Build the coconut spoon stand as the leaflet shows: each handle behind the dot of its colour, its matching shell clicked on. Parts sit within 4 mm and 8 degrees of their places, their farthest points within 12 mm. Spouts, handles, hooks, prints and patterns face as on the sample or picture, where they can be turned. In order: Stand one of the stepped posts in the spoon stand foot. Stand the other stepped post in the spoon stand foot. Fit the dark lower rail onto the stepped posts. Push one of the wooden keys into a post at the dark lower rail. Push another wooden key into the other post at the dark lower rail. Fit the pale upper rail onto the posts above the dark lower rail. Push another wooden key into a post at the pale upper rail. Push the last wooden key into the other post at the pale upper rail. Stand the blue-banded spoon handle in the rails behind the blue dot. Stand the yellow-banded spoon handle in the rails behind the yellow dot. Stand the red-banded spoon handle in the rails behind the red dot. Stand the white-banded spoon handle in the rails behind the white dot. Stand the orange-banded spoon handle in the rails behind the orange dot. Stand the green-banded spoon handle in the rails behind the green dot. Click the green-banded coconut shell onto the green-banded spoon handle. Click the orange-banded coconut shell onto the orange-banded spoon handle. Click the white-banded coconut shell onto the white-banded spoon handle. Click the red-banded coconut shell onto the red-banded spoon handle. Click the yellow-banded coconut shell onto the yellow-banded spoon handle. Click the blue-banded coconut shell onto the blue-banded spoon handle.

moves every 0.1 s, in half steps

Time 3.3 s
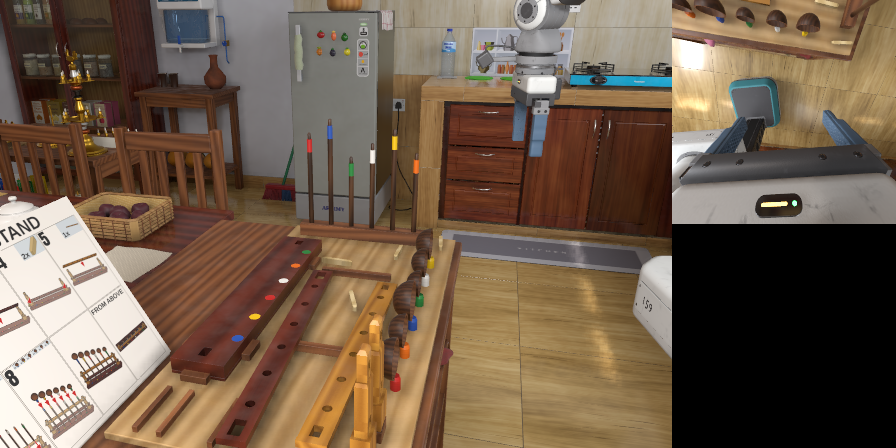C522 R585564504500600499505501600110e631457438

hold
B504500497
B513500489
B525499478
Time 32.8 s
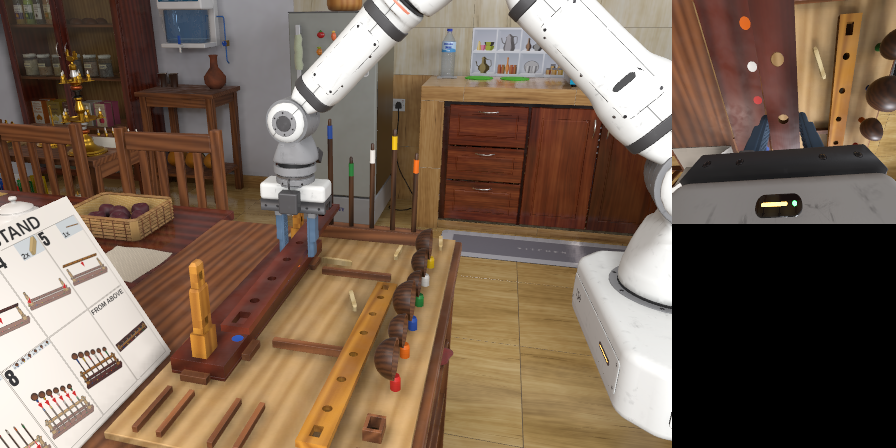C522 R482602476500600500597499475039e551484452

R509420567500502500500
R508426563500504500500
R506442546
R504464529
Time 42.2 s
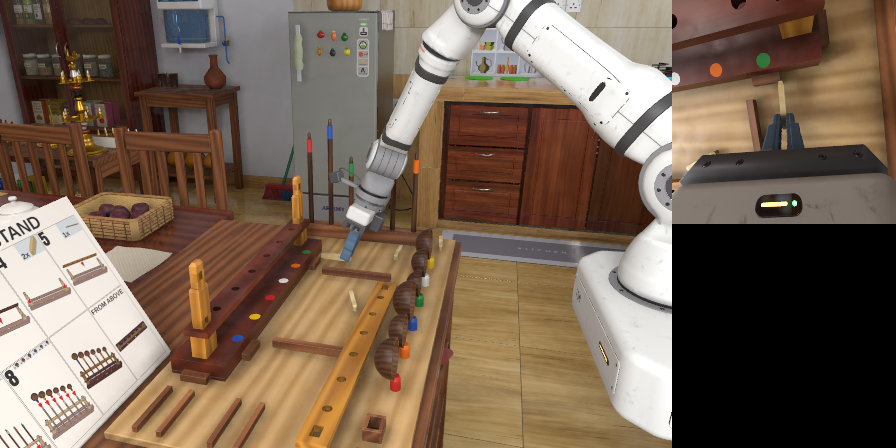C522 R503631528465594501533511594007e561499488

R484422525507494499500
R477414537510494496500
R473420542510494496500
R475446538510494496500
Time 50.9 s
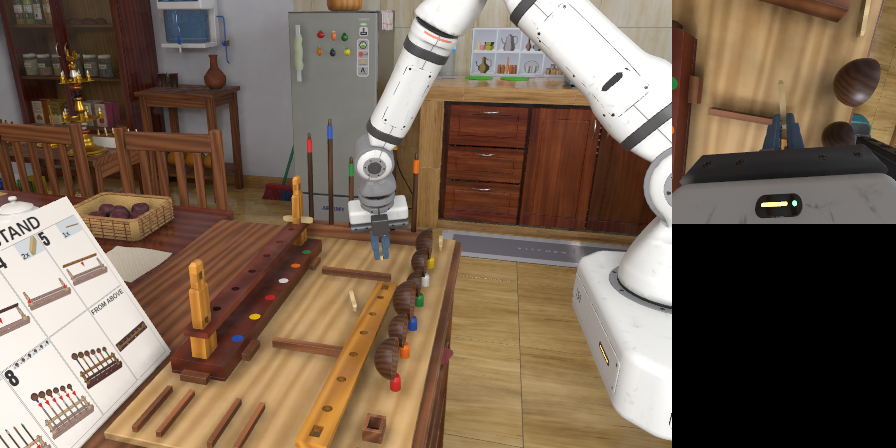C522 R520623512509596526599490504007e557487470

R462484418491466502500
R464484417493464504500
R464482417493464504500
R462482418494464505500
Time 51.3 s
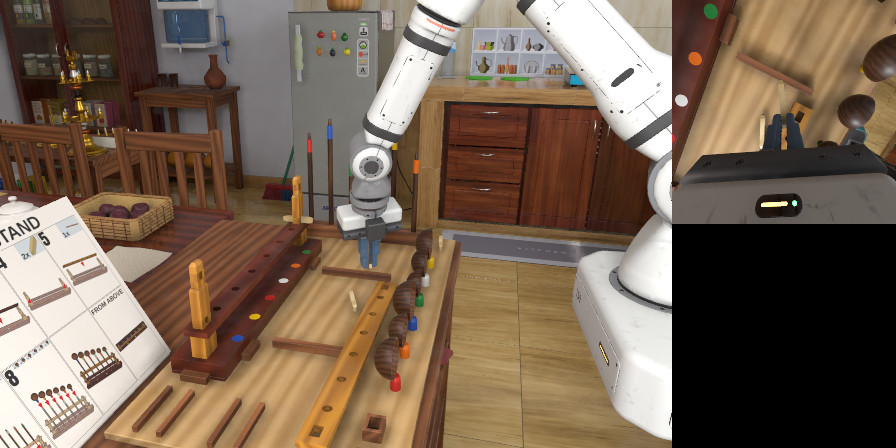C522 R513620495501597522596492529007e557483460

R462482418494464505500
R460484418496464504500
R460484418497466505500
R455484419497466505500
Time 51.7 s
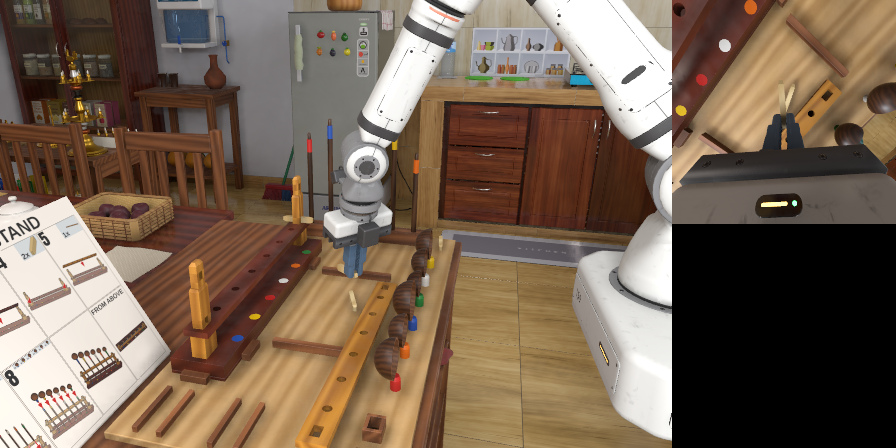C522 R505616478492598519586497551007e556479451

R454486421498464504500
R451488421500464506500
R447488422500466506500
R445488423501466507500
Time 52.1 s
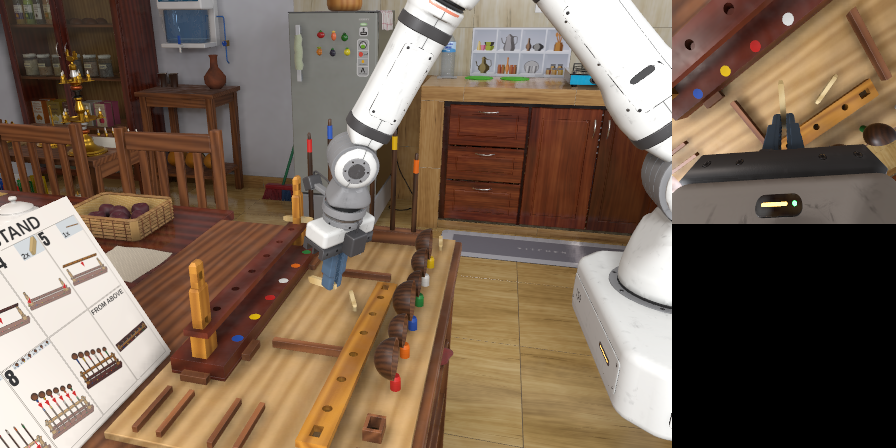C522 R496614464486598517573499569007e555478443

R442490426501464507500
R442494426501464507500
R438494427501466507500
R435494427504466507500
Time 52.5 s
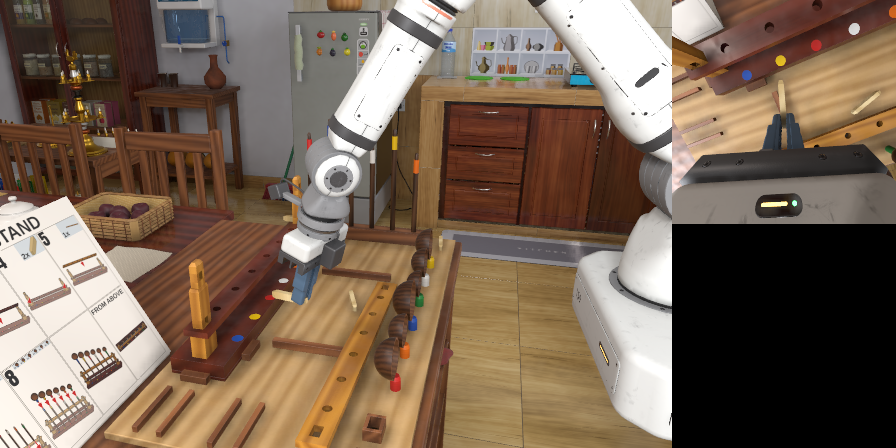C522 R482612447476596513551501586007e552479435

R433496428504466507500
R435496432504468507500
R437498438504472507500
R450498453504478507500
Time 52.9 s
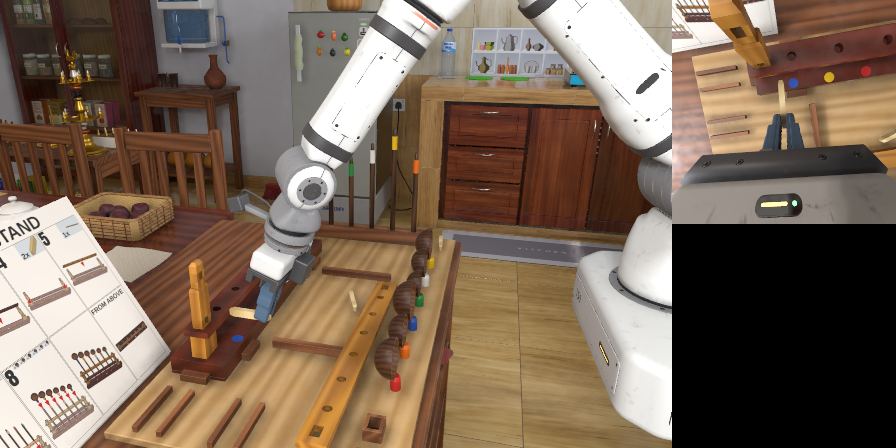C522 R470612434469595510532500595007e548483429

R468498470502484506500
R485498486
hold
hold
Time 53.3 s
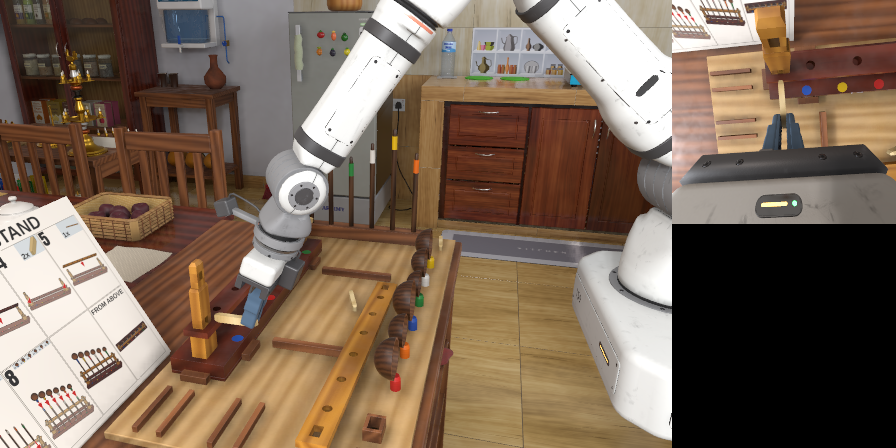C522 R467612431467594509527500596007e547484427

hold
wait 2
R491508502501500501509
R486514505501498501500
R478514506
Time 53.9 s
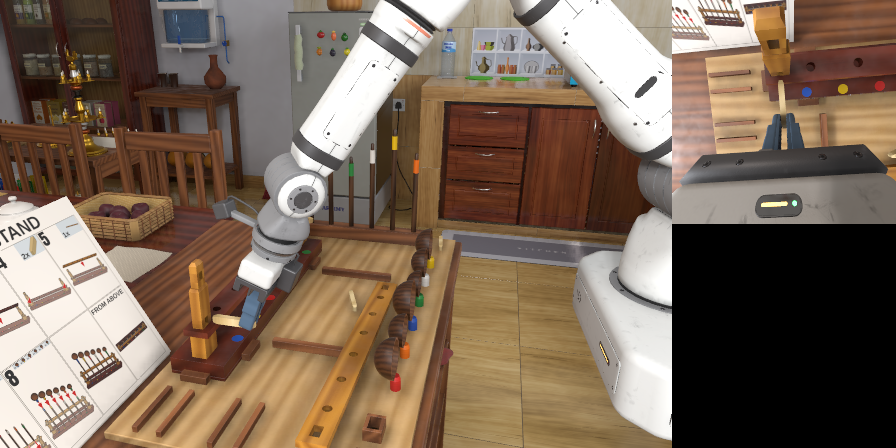C522 R465613432467594509527500596007e545486427

R477506507
R478502506499500501500
R476500506499500501509
R468500509
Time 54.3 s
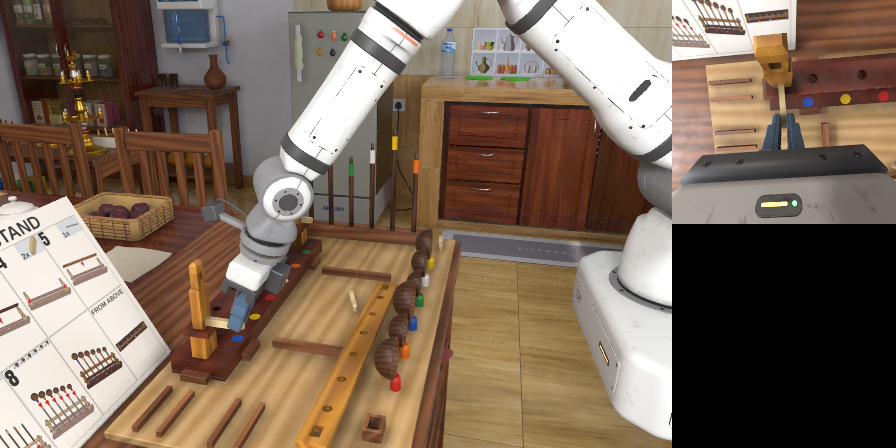C522 R461614433466594509526501596007e543488428

R462500512
R462498512
R471498510
R483498505501500501500
